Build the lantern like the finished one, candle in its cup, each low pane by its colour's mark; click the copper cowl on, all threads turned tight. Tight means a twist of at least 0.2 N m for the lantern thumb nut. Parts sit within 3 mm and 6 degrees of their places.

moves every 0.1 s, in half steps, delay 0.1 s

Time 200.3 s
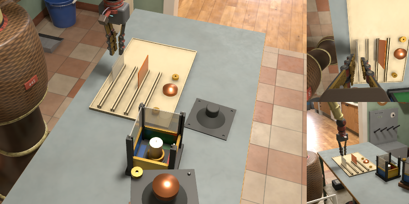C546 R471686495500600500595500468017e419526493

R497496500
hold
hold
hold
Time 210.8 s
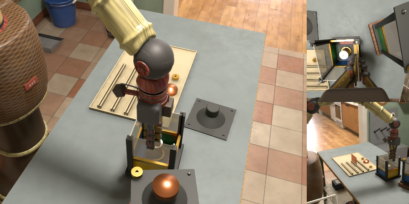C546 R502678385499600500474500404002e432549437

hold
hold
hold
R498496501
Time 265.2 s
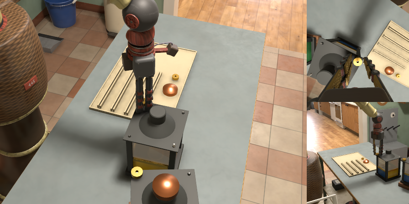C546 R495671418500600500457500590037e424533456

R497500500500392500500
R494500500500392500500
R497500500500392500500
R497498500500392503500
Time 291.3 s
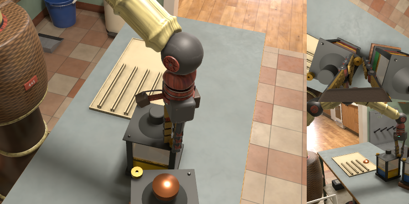C546 R517670381500600501522501403024e437555435

R494490502
R497490503
hold
R498490504
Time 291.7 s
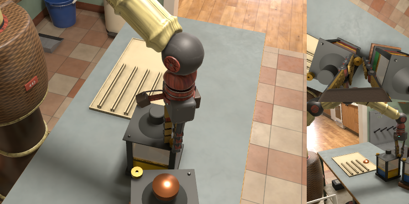C546 R516670381500600500522500403023e437555436

R497494505
hold
hold
R494500505
hold
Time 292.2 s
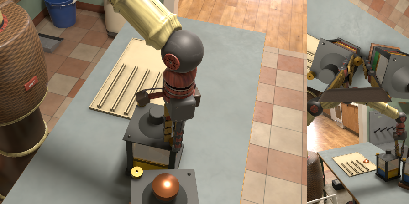C546 R516669381500600500522500403023e437554436

R491500505
R490500503
hold
R488500502
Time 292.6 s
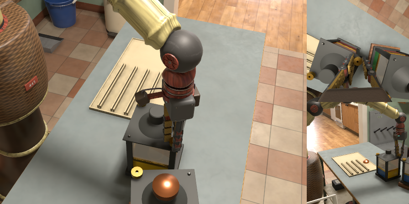C546 R516669381501600500522500403023e437553436

R490498501
R490498501
R492498499
hold
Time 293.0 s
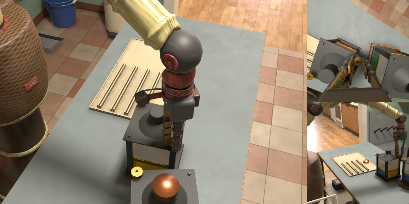C546 R516669381501600500522500403023e436553436

R493498498
R495498497
hold
R497498497
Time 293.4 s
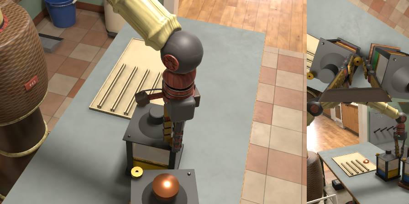C546 R516669381501600501522500403023e437554436

hold
R499498498
R498498501
hold
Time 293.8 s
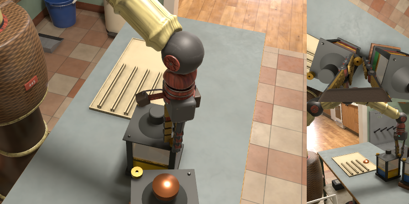C546 R517670381500600500522500403023e437555435

R500496503
R498496504
R497496505
hold
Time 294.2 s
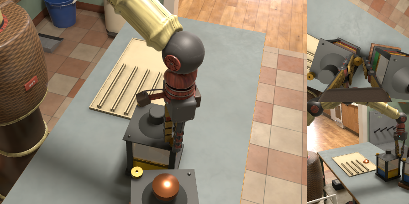C546 R517670381500600500522500403023e437555436

R495496504
R494496502
R493496501
hold
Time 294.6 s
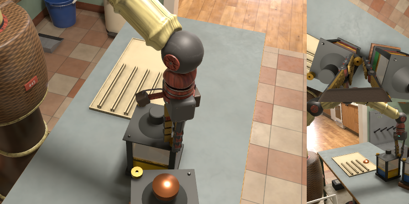C546 R516669381500600500522500403023e437554436

hold
R498502501
R498506501
hold
R498500501
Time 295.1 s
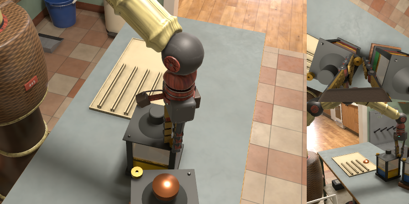C546 R517670381500600500522500403024e437555436

hold
hold
R498500501500542500500
R498500501500584500500
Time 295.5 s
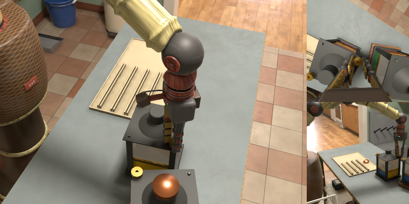C546 R517670381500600500511500401023e438555435

R498500501500600500500
R498500501500602500500
R498500501500602500500
R498500501502602499500
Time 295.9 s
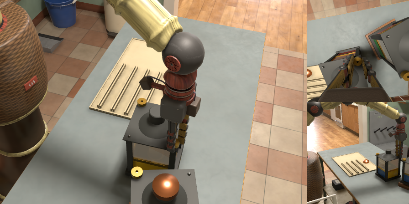C546 R516670381499600500440500420023e438556436

R500500500500602497500
R500500500500602497500
R500500500502602499500
R500500500502602499500
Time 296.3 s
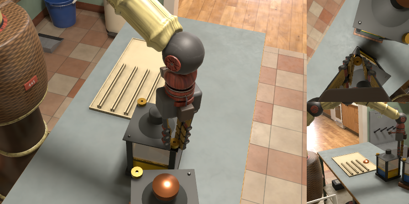C546 R516670381499600500402499482023e438556436

R499500498500602497500
R499500498500602497500
R499500498500602497500
R499500498499602498500
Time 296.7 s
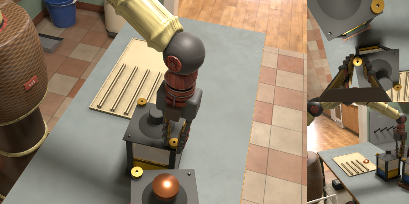C546 R517670381499600500411499546023e438556436

R499500498499602498500
R499500498500602497500
R499500498500602497500
R497500497499602498500
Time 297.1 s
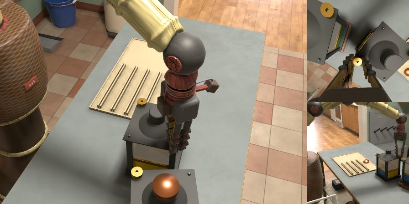C546 R517670381500600501476499597023e438556435

R496500498499602498500
R496500498499596498513
R496500498500562500500
hold
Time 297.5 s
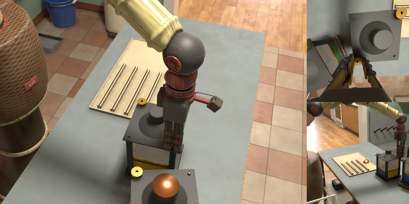C546 R517670381500600500538500593023e438556435

hold
hold
hold
hold
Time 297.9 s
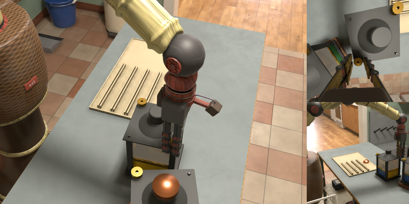C546 R517671381499600500539500592037e438556435

hold
hold
R498496501
hold
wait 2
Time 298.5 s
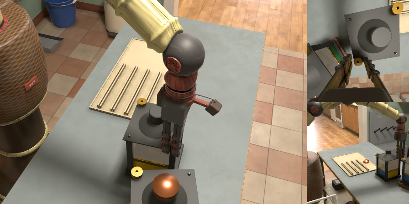C546 R517671381499600500539500592037e438556436

R497496503499456498500
R497496503499410498500
R497496500500392500500
R497498500498390501500
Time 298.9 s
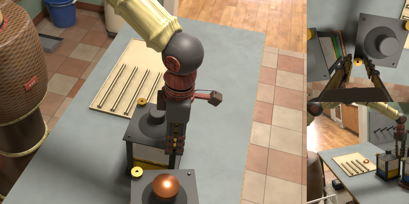C546 R517671381500600500488500599037e438556436

R497498500498390501500
R498496501500390500500
R498496501500390500500
R496496501500392500500
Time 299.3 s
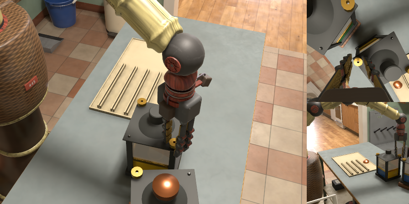C546 R517671381500600500425500566037e438556436

R496496501498392501500
R497496500498390501500
R498496501500390500500
R498496501500392500500
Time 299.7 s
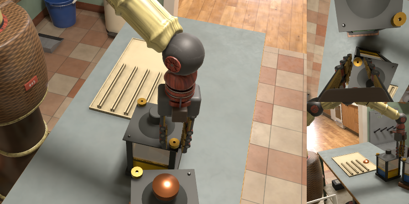C546 R517671381500600500402500480037e438556436

R497496500500392500500
R496496501498390501500
R496496501498390501500
R498496501500390500500
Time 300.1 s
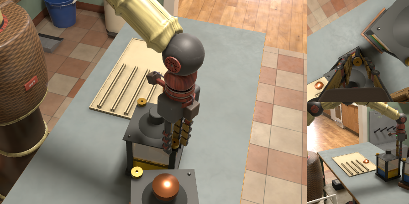C546 R517671381500600500439500421037e438556436

R498498501500392500500
R497498500500392500500
R496496501500390500500
R497496500499390498500
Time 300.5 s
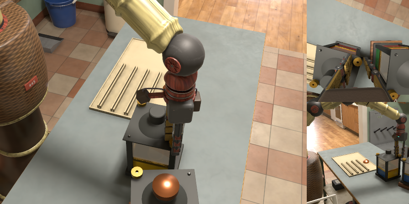C546 R517671381500600501526501404037e438556435

R498496501497392500500
R497496503498392501500
R498496501500390500500
R497498500500390500500
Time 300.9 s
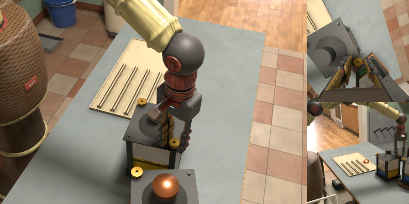C546 R517671381500600500588500453037e438556436

R497496500500390500500
R497496503500390500500
R497496503499392498500
R497496503497400500500
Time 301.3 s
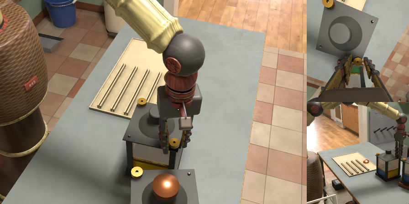C546 R517671381500600501595500533037e438556436

R497496500498436501500
R497496500500476500500
R497498500
R498496501500500500463
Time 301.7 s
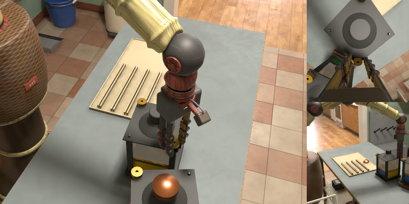C546 R517671381500600500581500558037e438556436

hold
hold
hold
hold
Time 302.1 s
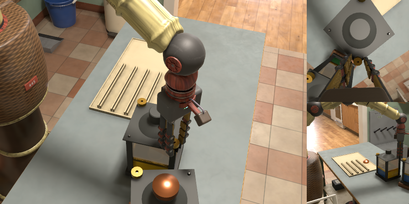C546 R517671381499600500581500558035e438556436

hold
hold
hold
hold
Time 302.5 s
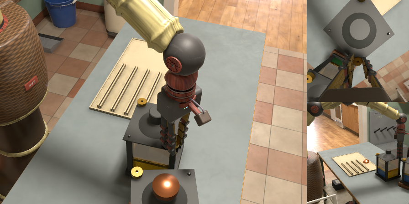C546 R517671381499600500581500558024e438556436

hold
hold
hold
hold
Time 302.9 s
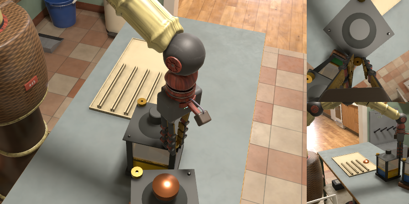C546 R517671381500600500581500558024e438556436

hold
R496496501502546499500
R496496501502592499500
R496496501500608500500
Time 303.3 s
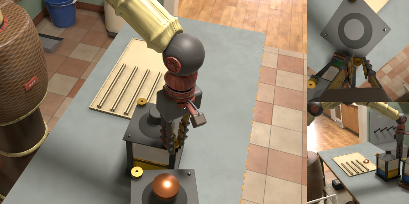C546 R517671381500600500593500538024e438556436

R496496501500608500500
R496496501502610499500
R496496501502610499500
R496496501502610499500
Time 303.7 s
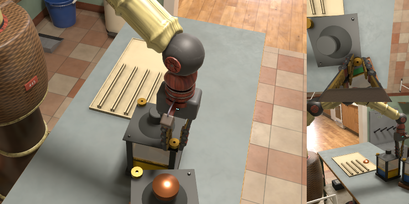C546 R517671381500600500591500458024e438556436

R496496501500610500500
R498496501500608500500
R498498501502608499500
R498498501502610499500
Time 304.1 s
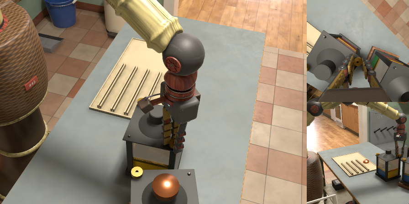C546 R517671381500600500522500403024e438556436

R498498501502610499500
R498498501502610499500
R498498501502610499500
R498498501502608499500
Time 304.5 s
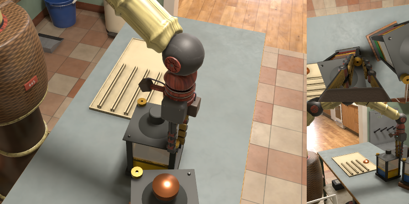C546 R516671381499600500444500417024e438556436

R498498501500608497500
R498498501500610497500
R500498500500610497500
R500498500502610499500
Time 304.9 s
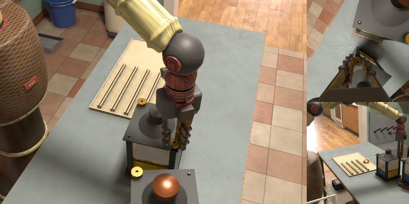C546 R516671381499600500401499484024e438556436

R499498498500610497500
R499498498500610497500
R499498498500608497500
R499498498500608497500
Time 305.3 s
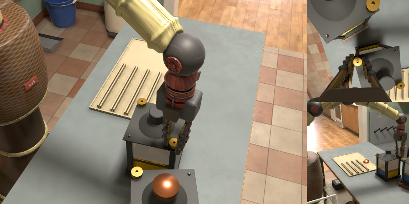C546 R517671381499600500421499561024e438556436

R499498498499610498500
R499498498499610498500
R499498498499610498500
R499498498499610498500
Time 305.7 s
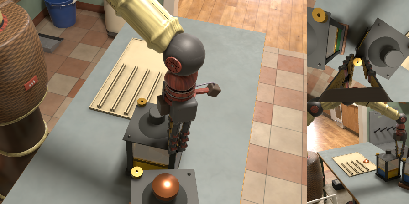C546 R517671381499600500491500600023e438557436

R497498500500602497512
R496498498499564498500
hold
hold
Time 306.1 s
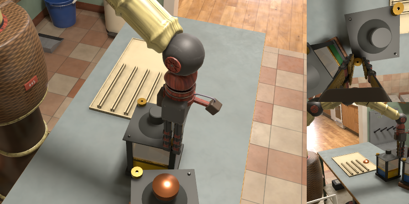C546 R517671381500600500539500592023e438556436

R496498498500500500500
hold
hold
hold
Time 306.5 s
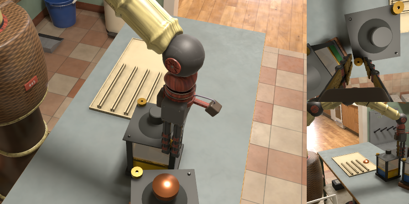C546 R517671381500600500539500592036e438556435

hold
hold
R498496501500454500500
R498496501500408500500
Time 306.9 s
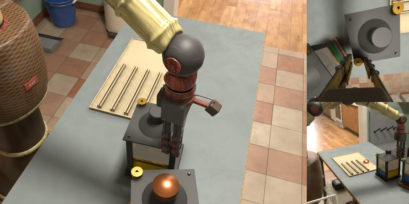C546 R517671381500600500536500593036e438556436

R498496501499392498500
R496496501499392498500
R496496501498390501500
R497498500498390501500
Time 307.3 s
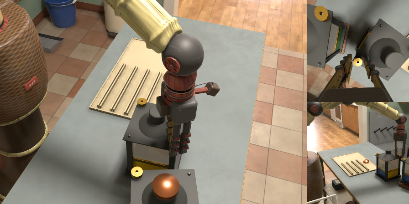C546 R516671381500600500448500586036e438556436

R498498501500390500500
R498496501500392500500
R497496500498392501500
R497496500498390501500
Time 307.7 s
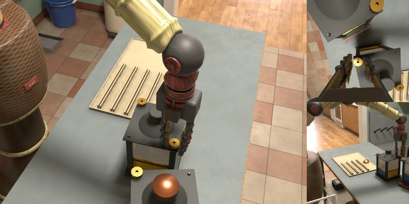C546 R517671381500600500405500531036e438556436

R496496501500390500500
R497496503500390500500
R497496500500392500500
R497498500500392500500
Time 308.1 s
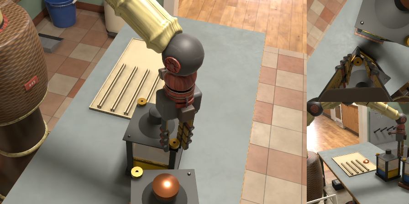C546 R517671381500600500413500451036e438556436

R497498500498390501500
R498496501497390500500
R497496503500390500500
R496498501500392500500
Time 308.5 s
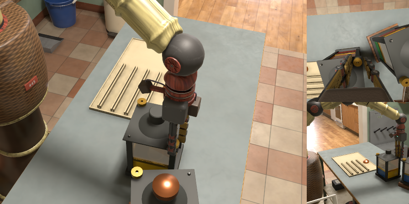C546 R517671381500600500486500401036e438556436

R497498500498392501500
R497498500498390501500
R498496501500390500500
R496496501500390500500
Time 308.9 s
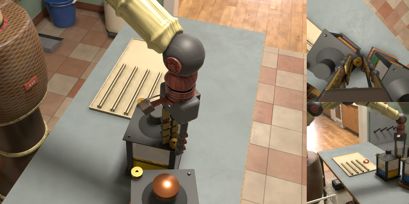C546 R517671381500600500555500416036e438556436

R497496500499392498500
R498496501499392498500
R497496503500390500500
R497498503498390501500
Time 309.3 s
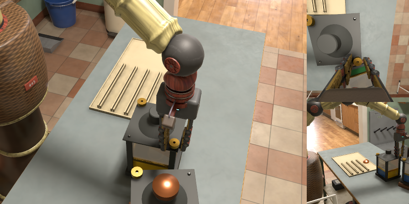C546 R517671381500600500600500493036e438556436

R497498500498390501500
R497496500500398500500
R497496500500436500500
hold
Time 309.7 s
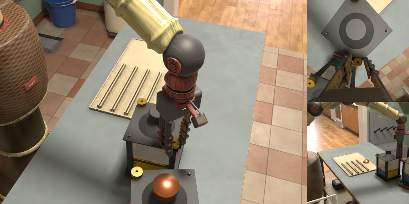C546 R517671381499600500582500557036e438556435

hold
R498496501499500498464
hold
hold
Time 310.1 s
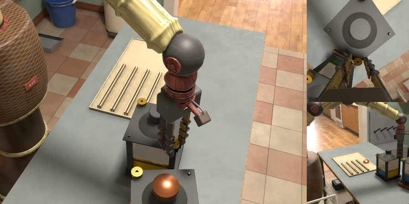C546 R517671381500600500581500559036e438556436

R496498501
hold
hold
hold
